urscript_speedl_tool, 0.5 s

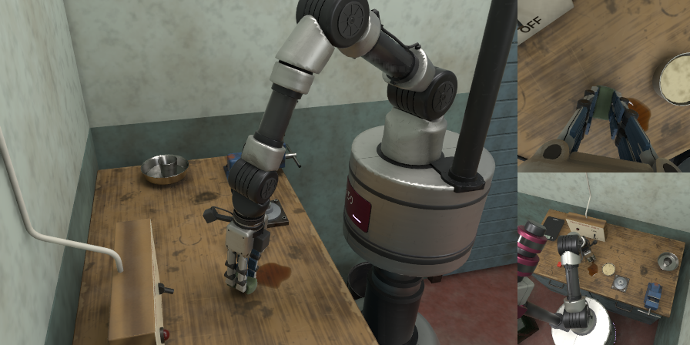R -40 706 762, -11 99 7, 52 0 85, 27. Camera 754, 0 50 86, 100 0 0

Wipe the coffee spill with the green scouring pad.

speedl(in_tool([-0.026, -0.003, 0.038, -0.04, 0.02, 0.25]), a=5)
rq_move(201)
